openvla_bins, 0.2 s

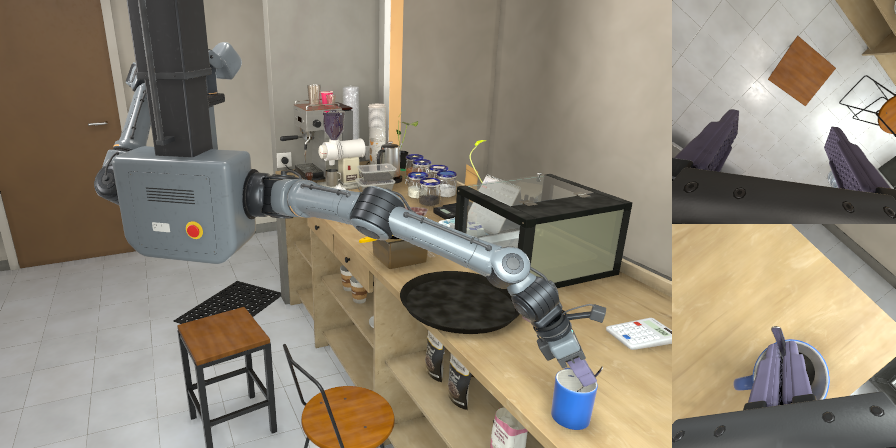R 509 310 1082, 58 79 21, -16 36 -92, 7. L -612 -301 1981, 9 92 39, 82 16 -56, 94. Base. Camera 792, -2 -93 -36

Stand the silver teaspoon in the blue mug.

128 130 129 128 128 128 0 128 128 128 128 128 128 255 128 128 128
